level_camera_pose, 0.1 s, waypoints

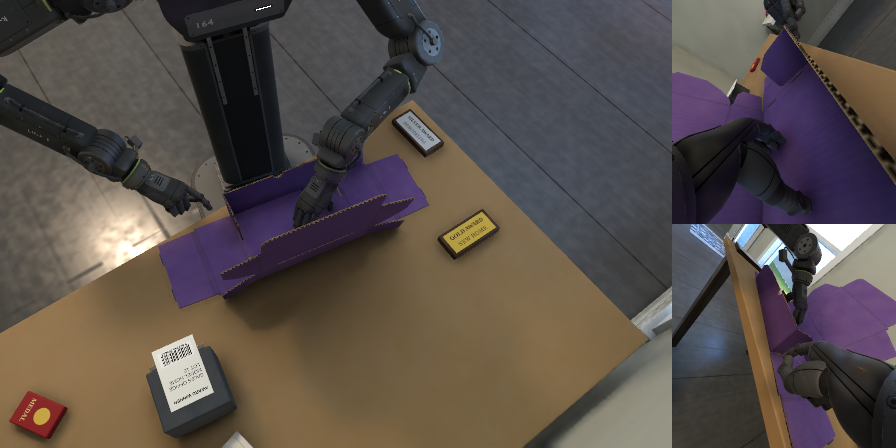R -312 1004 566, 17 97 -17, 96 -20 -21, 0, tips 27 66 79, 25 92 102, 5 33 54, -9 32 49, -19 32 46. L -34 1024 558, 14 98 -17, 73 1 68, 71, tips 13 2 105, 18 -81 105, 3 -81 105, -11 -81 102, -23 -82 89. Base. Camera 1038, 1 88 47, 100 -1 0
R422751392517597483596480479000t500500500i500500500m500500500r500500500l500500500 L491756389514598483573501568071t500500500i500500500m500500500r500500500l500500500 B500500500

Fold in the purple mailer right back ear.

R422753377519596481597478488000 L492758390514598485573500568075t503503500i503497500
